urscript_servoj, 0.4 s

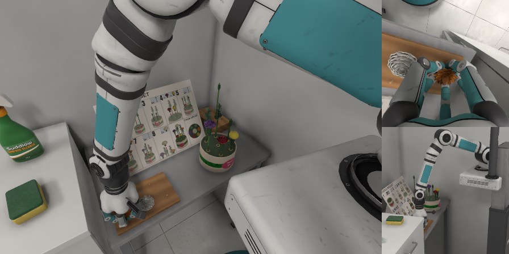R joints -53 60 99 11 20 -25, 360 422 32, -3 6 -100, 38 92 4, 10, tips 0 -15 144, 12 -4 146, 7 10 145, -7 9 145, -12 -5 146. Torso joints 797. Camera 20 334 628, 73 -27 -62, -33 -94 2
servoj([-0.9220, 1.0487, 1.7224, 0.1854, 0.3461, -0.4340])
rq_move(239)
set_thumb([0.000, -0.015, 0.144])
set_index([0.012, -0.004, 0.146])
set_middle([0.007, 0.010, 0.145])
set_ring([-0.007, 0.009, 0.145])
set_little([-0.012, -0.005, 0.146])
set_torso([0.797])

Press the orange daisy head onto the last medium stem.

servoj([-0.9094, 0.9299, 1.8066, 0.1706, 0.3808, -0.4306])
rq_move(255)
set_thumb([0.000, -0.009, 0.141])
set_index([-0.004, 0.001, 0.135])
set_middle([-0.003, -0.003, 0.135])
set_ring([0.003, -0.004, 0.135])
set_little([0.004, 0.002, 0.135])
